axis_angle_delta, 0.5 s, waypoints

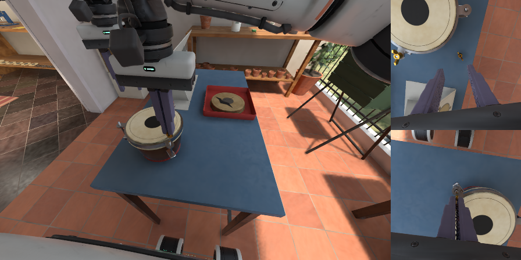R 367 109 175, 0 0 -100, 0 100 0, 3. L 529 287 190, 0 0 -100, -34 94 0, 45. Base. Head 8 46. Camera 150 11 404, 69 10 -72, 14 -99 0

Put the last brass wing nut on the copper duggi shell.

right position: 0.0 0.0 0.0; rotation: 0.51 -0.68 -0.52 0.1; gripper: 0.0
left position: -0.1 1.6 -7.3; rotation: -0.01 0.00 1.00 21.6
base: 0.0 0.0 0.0
